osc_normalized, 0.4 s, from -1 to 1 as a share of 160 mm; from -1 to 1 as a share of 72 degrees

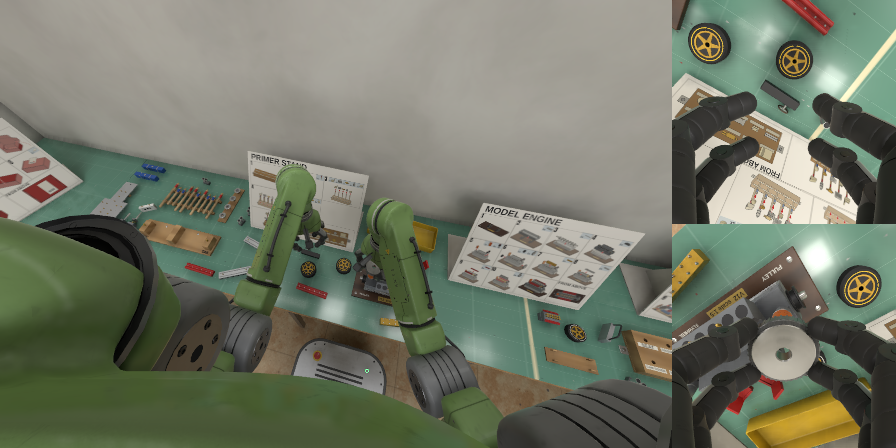R 383 -21 167, -2 -1 -100, 52 85 -2, 33, tips 19 -25 146, 18 24 146, -18 25 146, -18 -25 146. L 401 189 191, -1 0 -100, -50 87 1, 38, tips 19 27 146, 18 -27 146, -18 -26 146, -18 27 147. Base. Camera 98 19 843, 50 13 -85, 26 -97 0

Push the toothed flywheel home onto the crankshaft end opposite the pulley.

[0.001, -0.001, -0.050, 0.004, 0.004, 0.000, 0.71, 0.000, 0.000, 0.000, 0.000, 0.000, 0.000, 0.000, 0.000, 0.000, 0.000, 0.000, 0.000, 0.000, -0.002, 0.000, 0.000, 0.000, 0.000, 0.40, 0.000, 0.000, 0.000, 0.000, 0.000, 0.000, 0.000, 0.000, 0.000, 0.000, 0.000, 0.000, 0.000, 0.000, 0.000]
